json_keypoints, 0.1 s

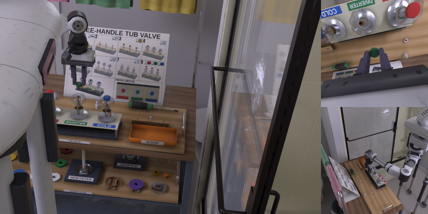R 655 -193 1010, -1 1 -100, 15 99 1, 23. Base. Camera -644 -339 1700, 85 -10 -52, -8 -99 7
{"arm": {"points": [656.5, -193.6, 1130.1, 652.0, -213.9, 1010.0, 658.4, -171.2, 1010.3]}, "base": [0.0, 0.0, 0.000]}

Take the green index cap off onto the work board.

{"arm": {"points": [696.9, -192.4, 1105.6, 693.9, -208.1, 985.5, 698.9, -175.1, 985.7]}, "base": [-0.1, 0.0, 0.000]}
